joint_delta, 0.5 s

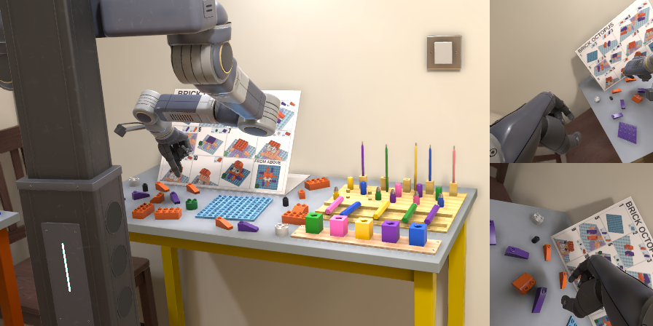R joints 5 56 -87 86 16 -88 63, 481 39 82, 6 -25 -97, 97 23 0, 15, tips 15 25 124, 15 68 126, 6 43 74, -10 41 66, -22 39 60. L joints 91 86 -68 120 86 -76 19, 403 320 312, 0 -1 -100, -99 17 0, 14, tips 15 -26 124, 15 -68 126, 6 -44 74, -10 -40 66, -21 -39 60. Torso joints 601. Base. Camera -1179 -675 600, 92 29 -27, 28 -96 -7

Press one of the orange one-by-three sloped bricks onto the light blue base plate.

R364519607336509462651499t500500500i500499500m500500500r500500500l500500500 L500500500501500500500501t501500500i500500500m500500500r500500499l500500500 B500500500
